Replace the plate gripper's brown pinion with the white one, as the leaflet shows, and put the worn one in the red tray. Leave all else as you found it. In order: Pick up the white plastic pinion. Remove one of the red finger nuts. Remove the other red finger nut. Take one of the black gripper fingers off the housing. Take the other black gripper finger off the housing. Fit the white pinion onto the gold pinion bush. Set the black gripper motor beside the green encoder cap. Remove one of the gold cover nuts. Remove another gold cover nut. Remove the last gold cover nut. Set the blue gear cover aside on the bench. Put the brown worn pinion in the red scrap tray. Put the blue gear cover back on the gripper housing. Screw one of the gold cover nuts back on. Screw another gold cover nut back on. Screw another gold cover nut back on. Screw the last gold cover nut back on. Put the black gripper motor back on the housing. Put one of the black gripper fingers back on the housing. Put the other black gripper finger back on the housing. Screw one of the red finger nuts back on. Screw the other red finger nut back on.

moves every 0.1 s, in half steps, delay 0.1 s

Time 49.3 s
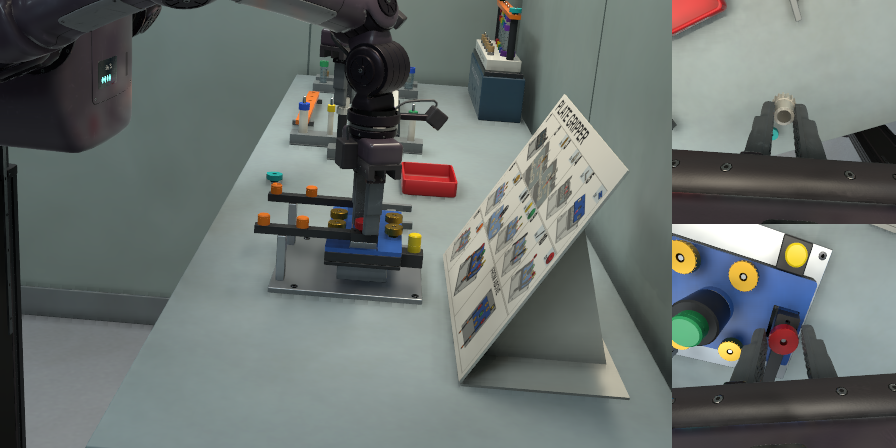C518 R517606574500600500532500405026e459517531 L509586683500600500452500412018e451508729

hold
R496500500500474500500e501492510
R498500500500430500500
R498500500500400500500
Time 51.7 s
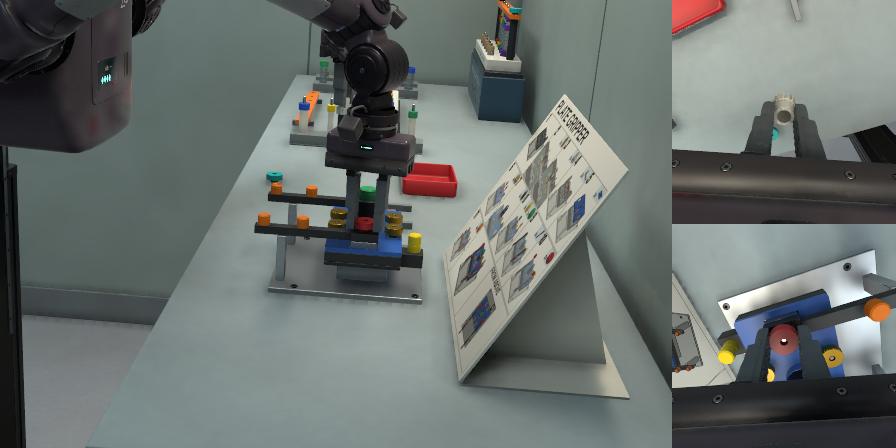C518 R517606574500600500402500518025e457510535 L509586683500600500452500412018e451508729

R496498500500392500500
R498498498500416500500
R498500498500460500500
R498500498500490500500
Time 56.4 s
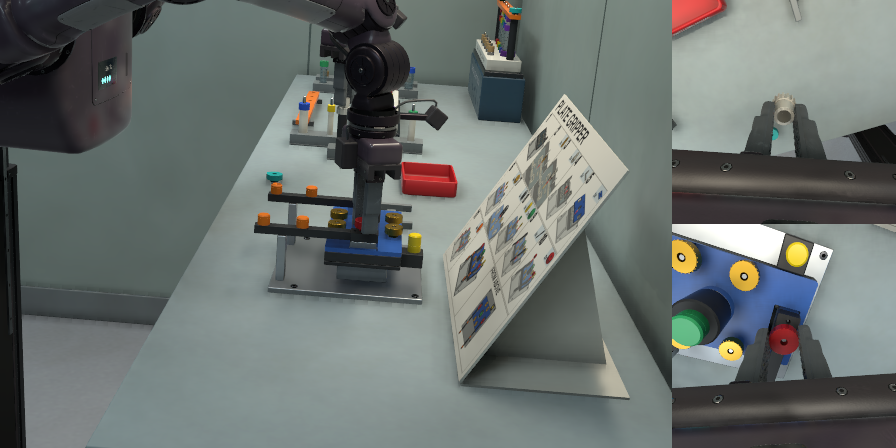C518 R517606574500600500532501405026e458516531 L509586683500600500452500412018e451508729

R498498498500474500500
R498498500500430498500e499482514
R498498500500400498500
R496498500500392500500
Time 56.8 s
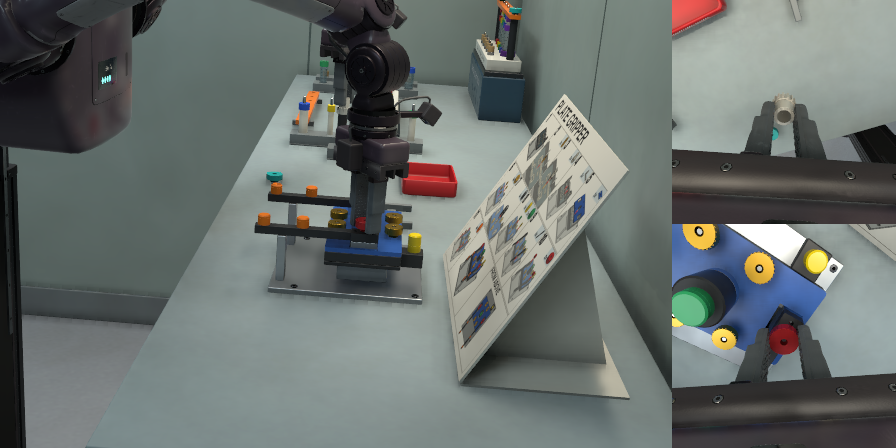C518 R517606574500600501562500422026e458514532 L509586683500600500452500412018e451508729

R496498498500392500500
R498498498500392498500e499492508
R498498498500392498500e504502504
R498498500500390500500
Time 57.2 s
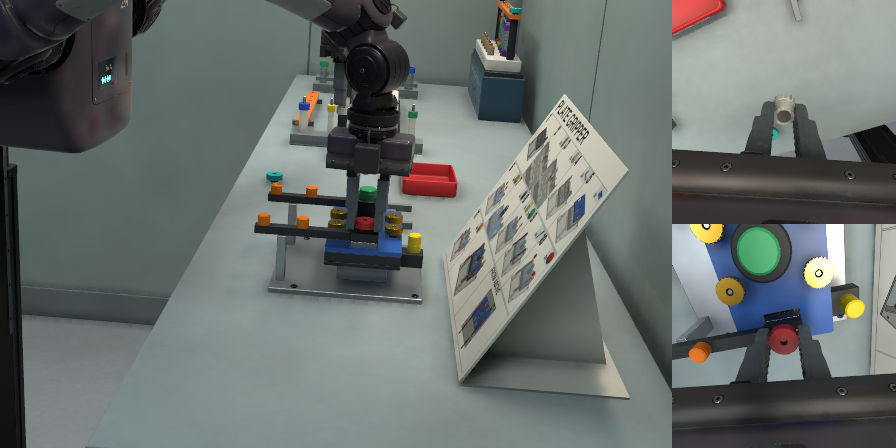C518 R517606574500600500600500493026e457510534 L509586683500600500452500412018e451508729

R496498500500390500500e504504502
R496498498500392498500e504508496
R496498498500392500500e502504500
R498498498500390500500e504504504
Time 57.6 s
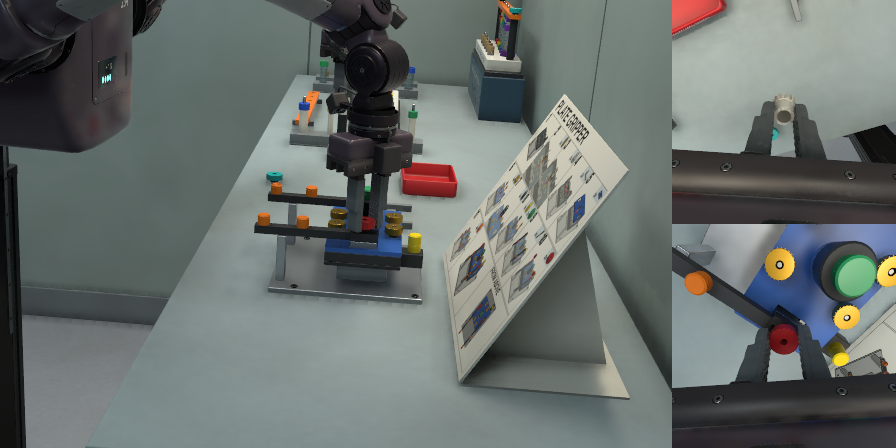C518 R517606574500600500572500569026e457511534 L509586683500600500452500412018e451508729

R498498500500390500500
R498498500502392500500e502502502
R498498500502392500500e504508498
R496498496500392498500e502504500
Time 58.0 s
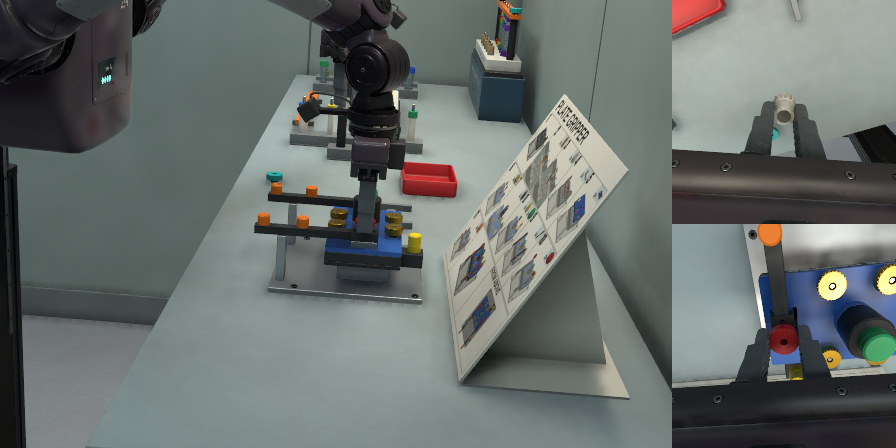C518 R517606575500600500497500600026e457510535 L509586683500600500452500412018e451508729

R496498498500390498500e502498504
R496498498500390500500e504498506
R498498500500392500500e506504504
R498498500500392500500
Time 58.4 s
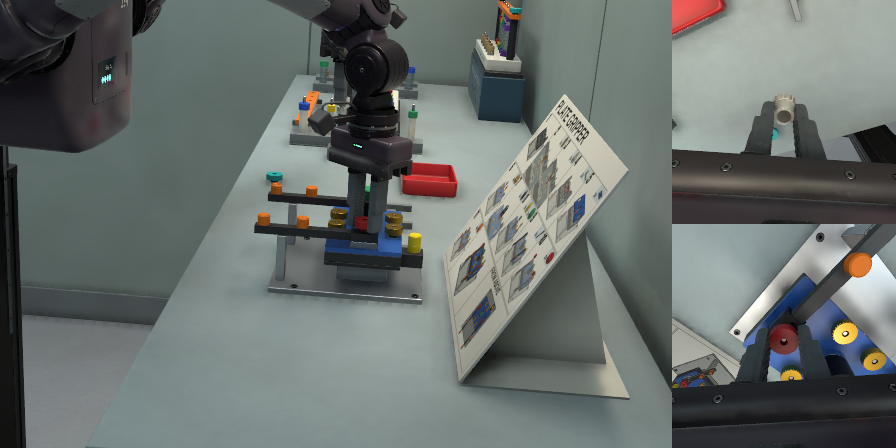C518 R517606574500600500424500564026e457510535 L509586683500600500452500412018e451508729

R496498498500390500500e504502504
R496498498500390500500e504508500
R496498498500392500500e504504504
R498498498500392500500
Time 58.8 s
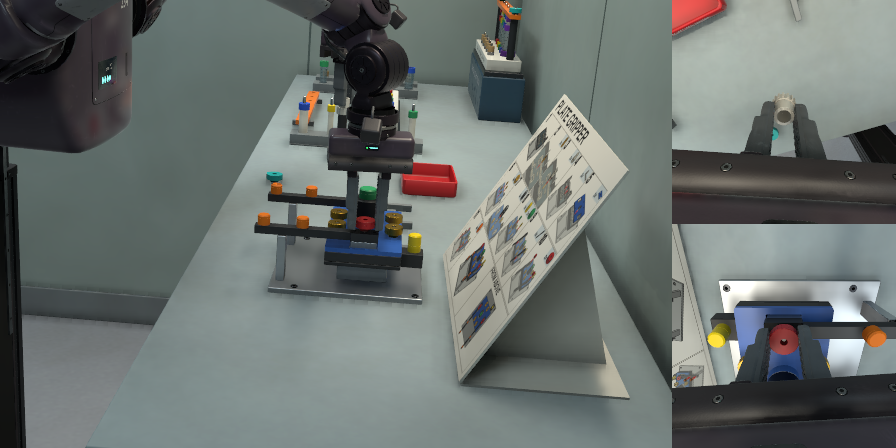C518 R517606574500600500401500487026e457510534 L509586683500600500452500412018e451508729

R498498500500416500500
R496498500500460500500
hold
R498498498
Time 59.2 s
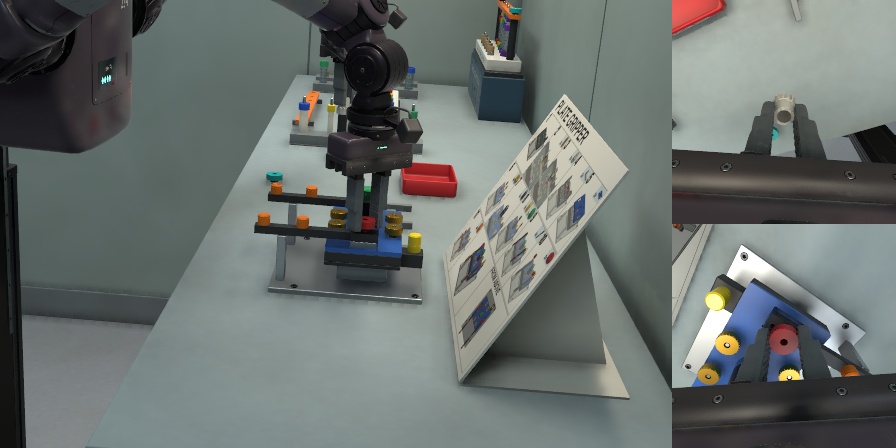C518 R517606575500600500419500442026e456508536 L509586683500600500452500412018e451508729

hold
R498498498500500500515
R496498498500500500507
hold
hold
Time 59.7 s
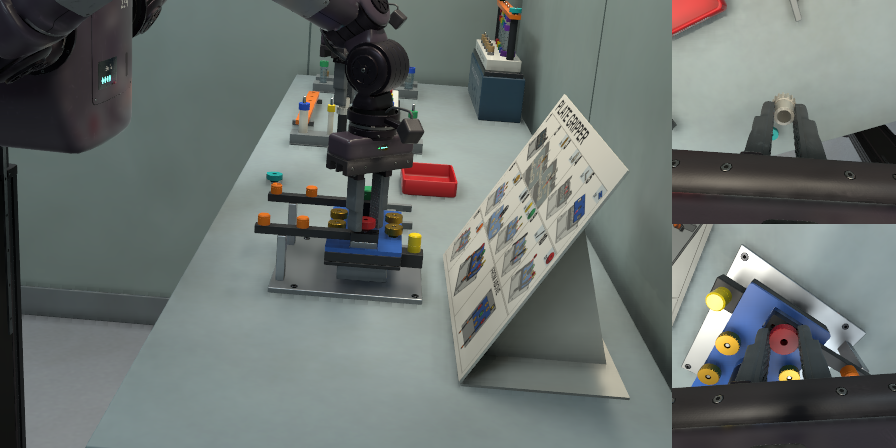C518 R517606574500600500419500442026e456508536 L509586683500600500452500412018e451508729

hold
hold
R498500500500524500500
R498500500500570500500
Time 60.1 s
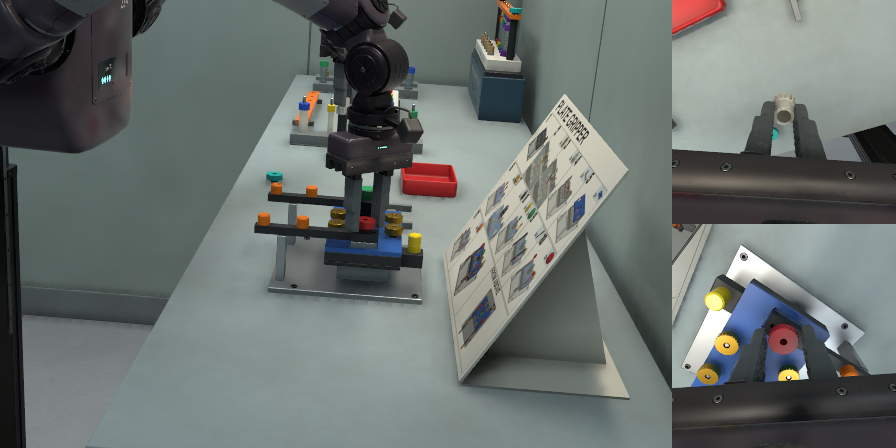C518 R517606574500600500419500442033e456508536 L509586683500600500452500412018e451508729

R498500498500600500500
R498498498500608500500
R496498498500608500500
R496498498500608500500
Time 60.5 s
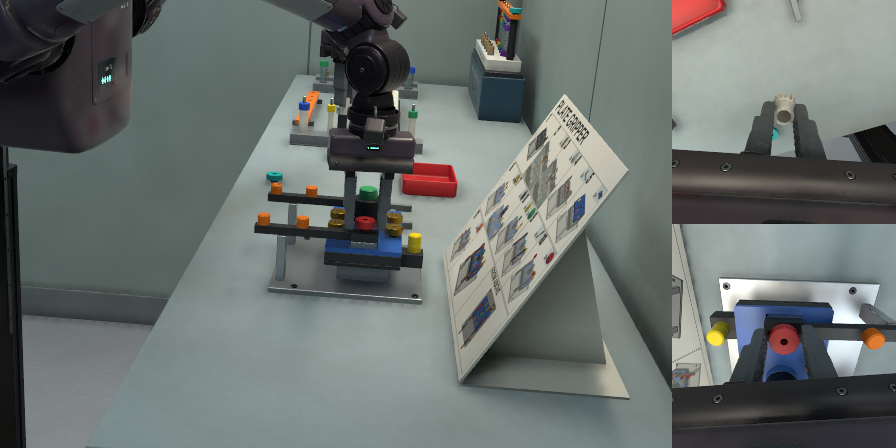C518 R517606574500600500400500504033e458513533 L509586683500600500452500412018e451508729

R498500498500608500500e508520495
R498500500500608500500e504506502
R498498500500610500500
R496498500500610500500e502502502
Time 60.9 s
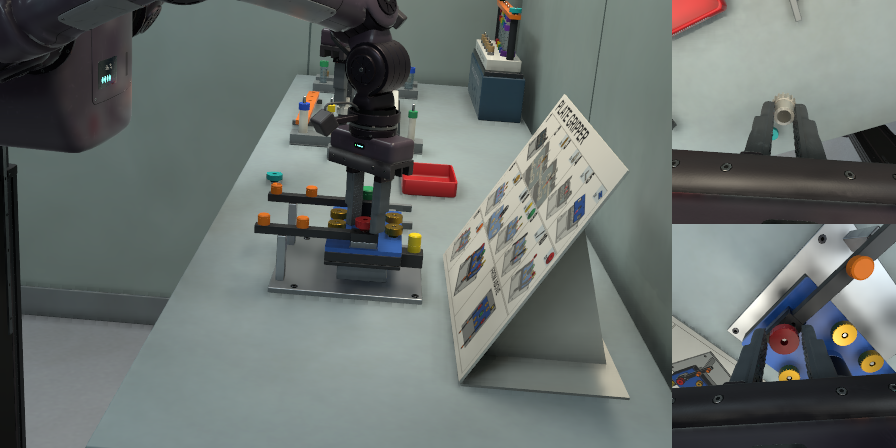C518 R517606574500600500436500576033e459516531 L509586683500600500452500412018e451508729

R496500498500608500500e502498504
R498498498500608500500e502498504
R498500498500610500500
R498498498500608500500e504502504
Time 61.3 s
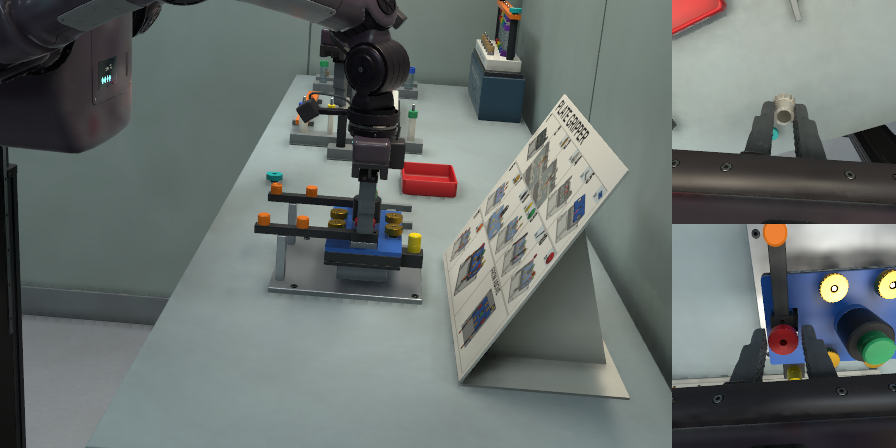C518 R517606574500600501514500599033e458516531 L509586683500600500452500412018e451508729

R496500498500608500500e504498506
R496498500500608500500e504498506
R496500500500610500500e504504504
R498498498500610500500e504502506
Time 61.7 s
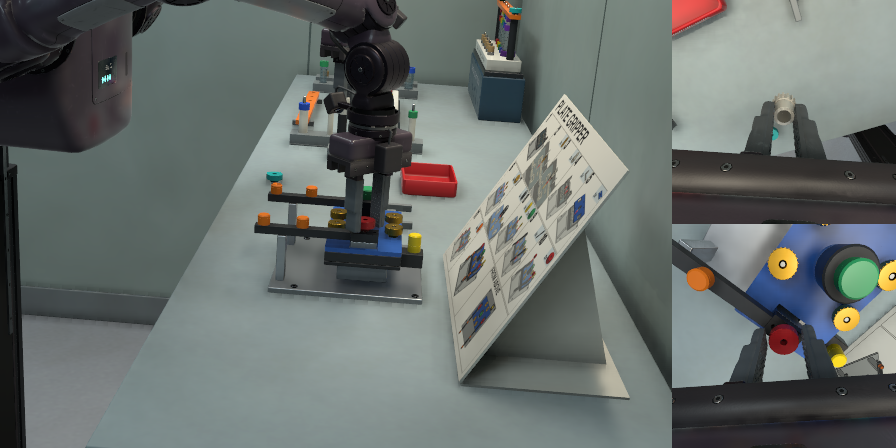C518 R517606574500600500582500557033e458516531 L509586683500600500452500412018e451508729

R498498498500608500500e504500506
R498498500500608500500e504500506
R496500500500610500500e504502504
R496500498500610500500e504502504
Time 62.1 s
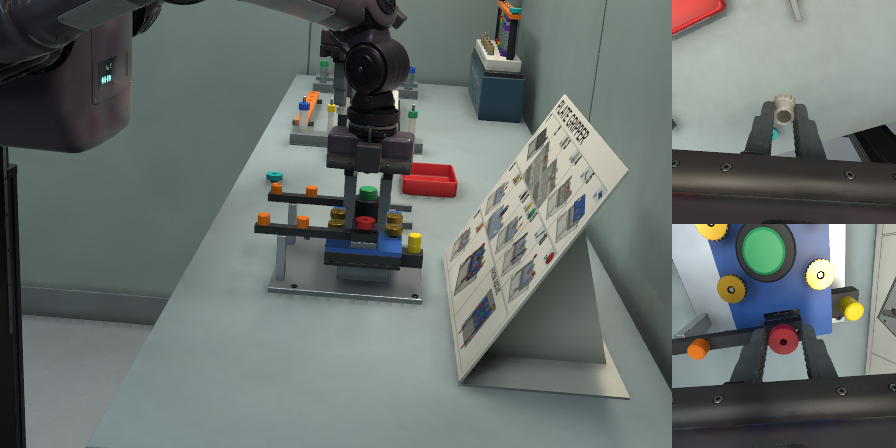C518 R517606574500600500597500477033e458516531 L509586683500600500452500412018e451508729

R498498498502608500500e504502504
R498498498502608500500e504504504
R496498498500584500500
R496500500500540500500
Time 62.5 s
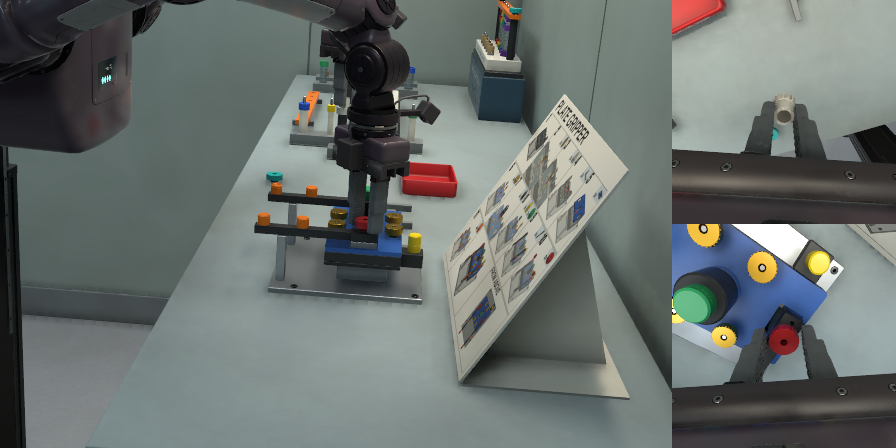C518 R517606574500600500548500412033e458516531 L509586683500600500452500412018e451508729

hold
R498498498
hold
R498498500500500500467
R498498500
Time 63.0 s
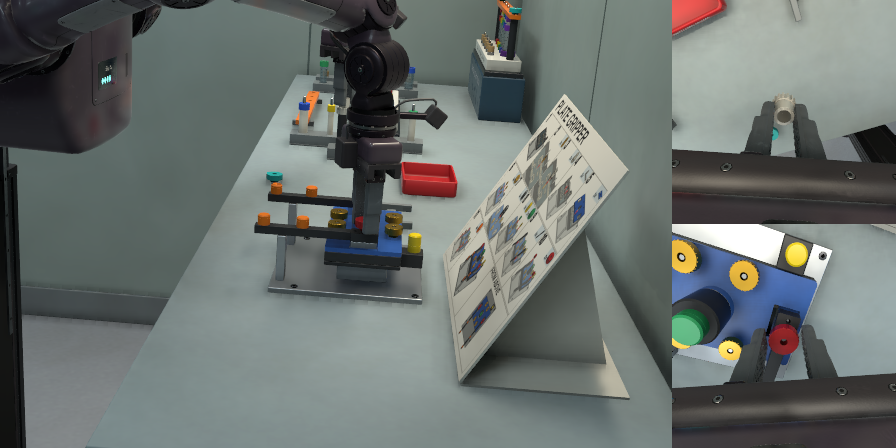C518 R517606574500600500532500405033e459517531 L509586683500600500452500412018e451508729

hold
hold
hold
hold
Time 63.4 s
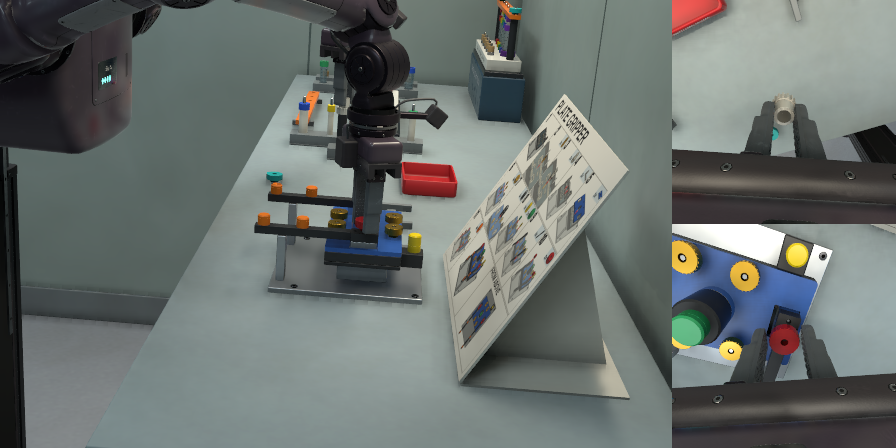C518 R517606574500600500532500405026e459517531 L509586683500600500452500412018e451508729

hold
hold
R496498498500474500500
R496498498500430500500e499484512
R498498498500402500500
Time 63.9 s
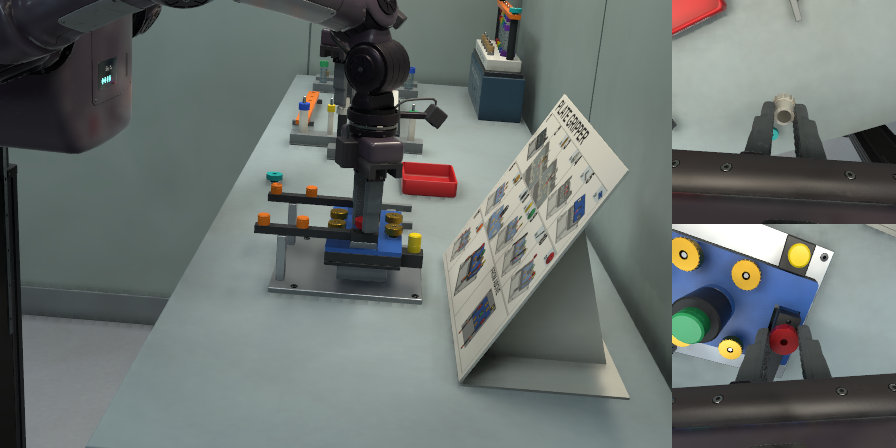C518 R517606574500600500539500408026e459517531 L509586683500600500452500412018e451508729

R498498498500392500500
R496498500500390500500e497476518
R496498500500392498500
R498498498500392498500e499492508
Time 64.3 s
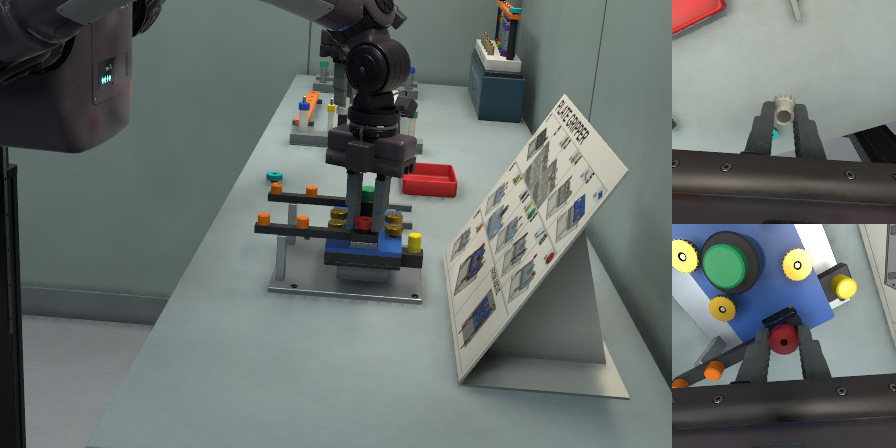C518 R517606574500600500593500464026e457512534 L509586683500600500452500412018e451508729

R498498498500390500500e504506502
R498498498500390500500
R498498498500392500500e504504504
R496498498500392500500e504506500
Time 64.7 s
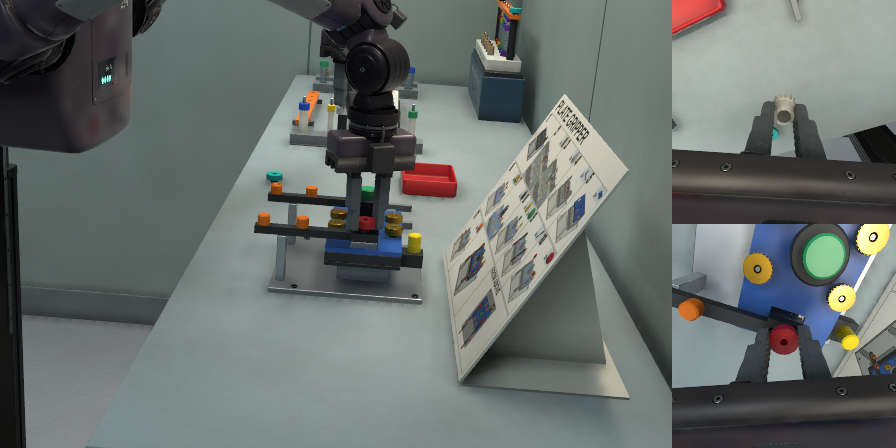C518 R517606574500600500590500544026e457510535 L509586683500600500452500412018e451508729

R496498498500392500500e504502502
R498498500500390500500e504504502
R498498500500390500500
R496498498500392500500e502502502
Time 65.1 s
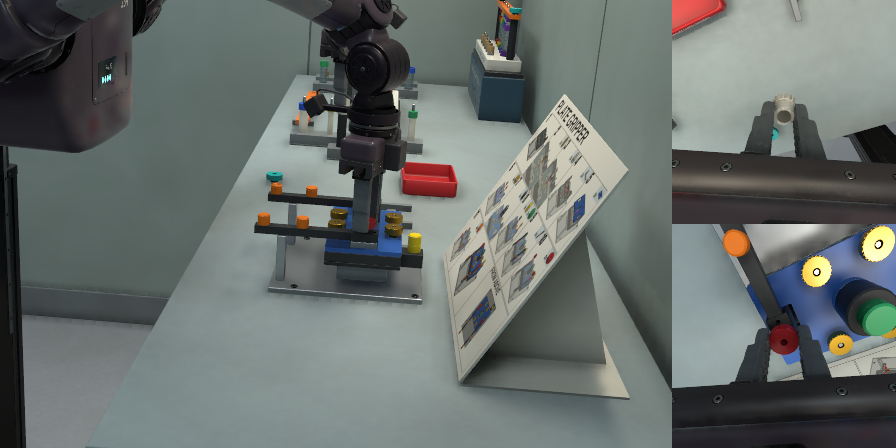C518 R517606574500600500528500596026e457511534 L509586683500600500452500412018e451508729

R496498498500392500500
R498498498502390500500e502502502
R498498500500390500500e504504502
R496498498500392500500e504502504
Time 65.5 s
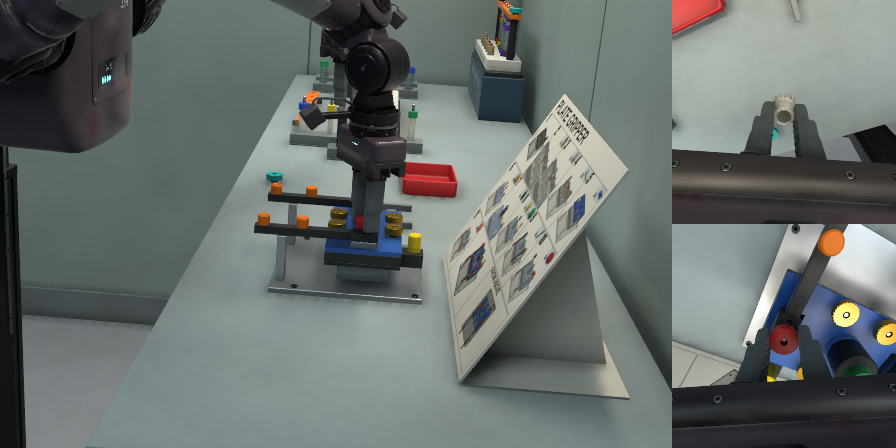C518 R517605574500600500447500585026e457510535 L509586683500600500452500412018e451508729

R496498500500390500500e502502502
R498498500500390500500
R498498498500392500500e502502502
R496498498500392500500
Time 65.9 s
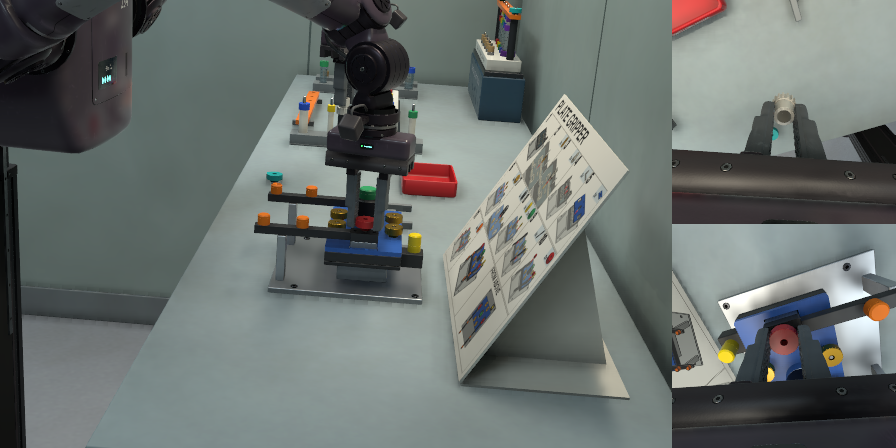C518 R517606574500600500402500518026e457509535 L509586683500600500452500412018e451508729

R496498498500390500500
R498498498500416500500
R498498500500460500500
hold
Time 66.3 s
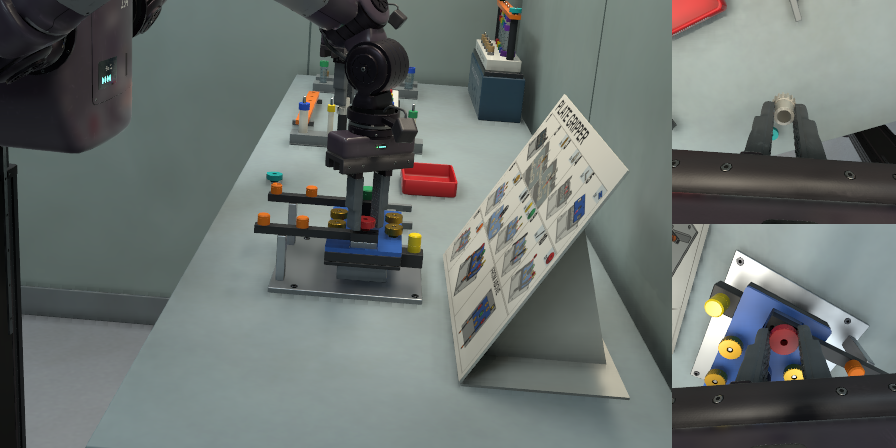C518 R517605574500600500416500445026e456507537 L509586683500600500452500412018e451508729

hold
R496498498
R496498498500500500515
R498498498500500500507
R498498498
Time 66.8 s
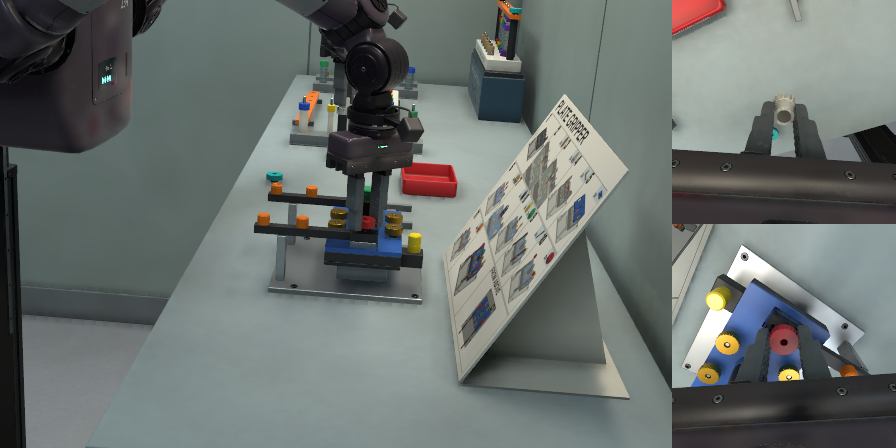C518 R517605574500600500419500441026e456507537 L509586683500600500452500412018e451508729

hold
hold
hold
hold
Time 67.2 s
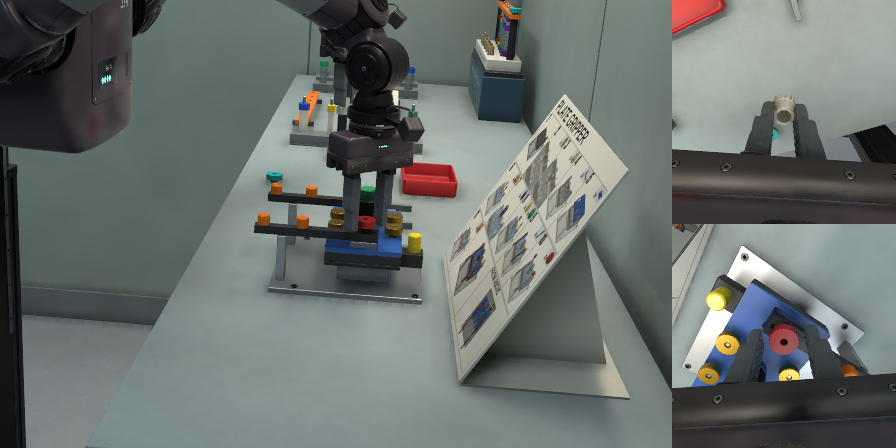C518 R517605574500600500419500441033e456507537 L509586683500600500452500412018e451508729

hold
R496500500500526500500
R496498500500570500500
R498498498500600500500
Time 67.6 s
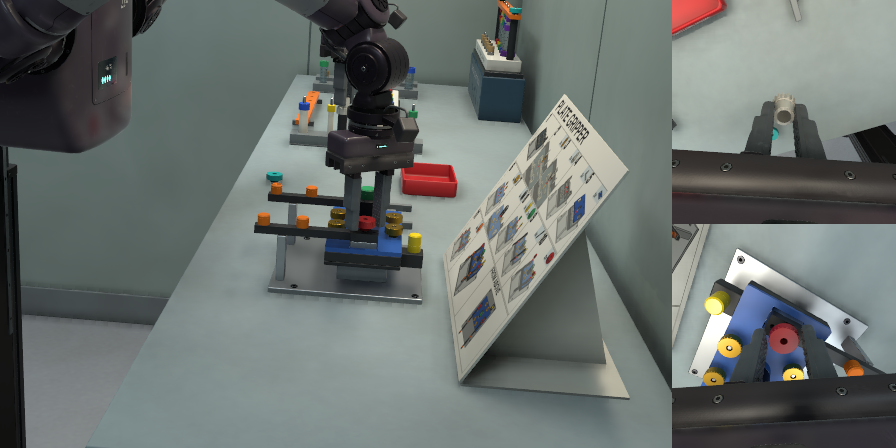C518 R517605575500600500411500455033e456507537 L509586683500600500452500412018e451508729

R498500498502608500500
R498500498500608500500
R496498498500608500500
R496498498500608500500
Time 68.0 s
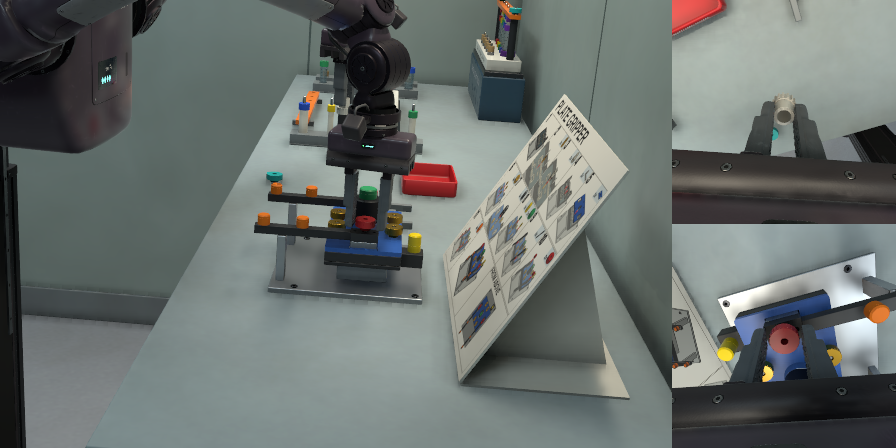C518 R517605574500600500406500534033e458513533 L509586683500600500452500412018e451508729

R498500498500608500500e506514496
R498500498500610500500e504504504
R496500500500610500500e504502504
R496498500500608500500e504502504
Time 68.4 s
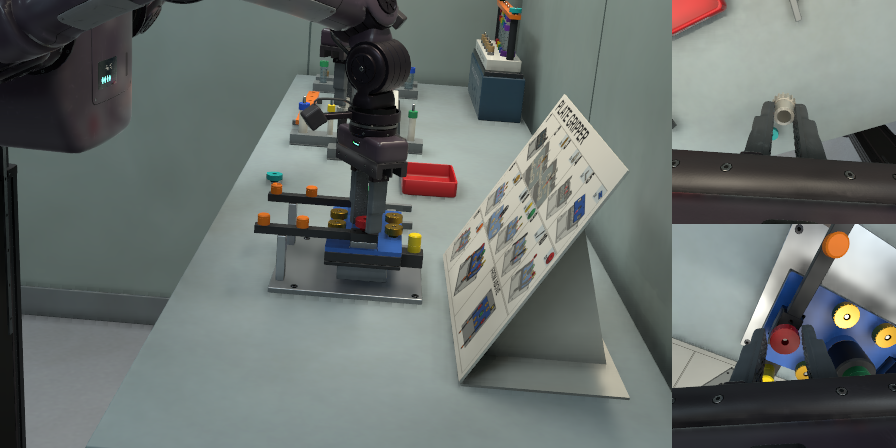C518 R517606574500600500463500593033e458516531 L509586683500600500452500412018e451508729

R498498498500608500500e504502504
R498500498500610500500e504504504
R498500498500608500500e504504504
R496498498500608500500e504502504
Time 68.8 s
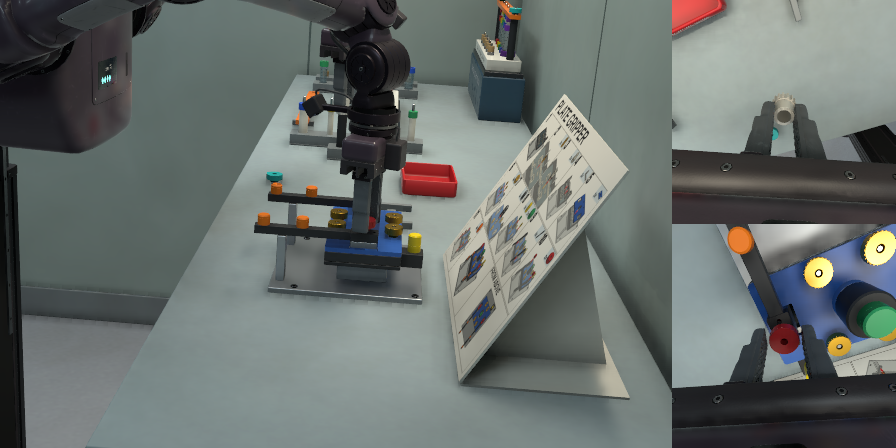C518 R517605574500600501544500590033e458516531 L509586683500600500452500412018e451508729

R496498500500610500500e504502504
R498498500500610500500e506504504
R498500498500608500500e505500508
R498500498500608500500e504500506
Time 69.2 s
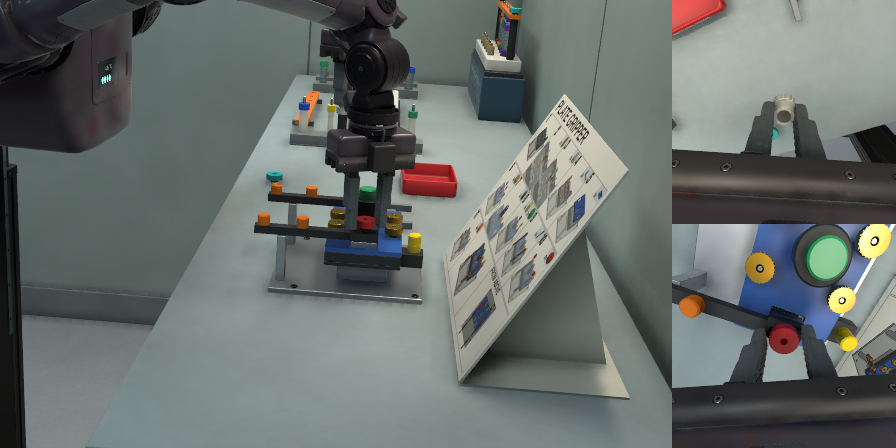C518 R517605574500600500596500528033e458516531 L509586683500600500452500412018e451508729

R496498500500608500500e504500506
R496498500500610500500e504506502
R496498498500610500500e504502504
R498500498500608500500e504504504
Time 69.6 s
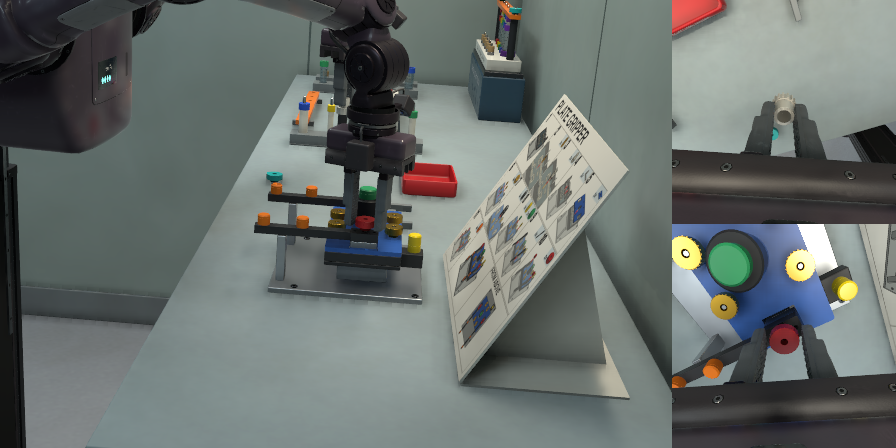C518 R517605574500600500585500448033e458516531 L509586683500600500452500412018e451508729

R498498500500608500500e504502504
R496500498502608500500e504504502
R496498498502610500500e504506500
R496500498500584500500e504500506
